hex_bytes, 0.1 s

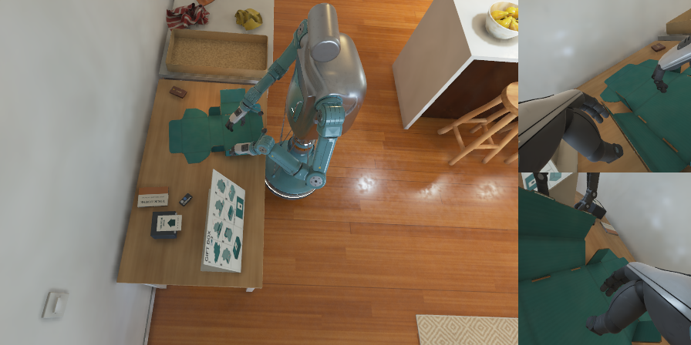R -35 1470 931, 0 100 0, -86 -1 -50, 51, tips 16 13 124, 21 79 126, 4 80 126. L -4 1408 738, -3 97 22, 100 2 4, 53, tips 15 -13 124, 22 -81 125, 4 -81 125. Base. Camera 1544, 6 91 41, 100 -6 0

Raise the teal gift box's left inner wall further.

76780E7B57F97FA6C6A0780082080180082A8008008168018CA7FD7ED7FA7E78384E28008408007FB7B67F98007C0800800800800
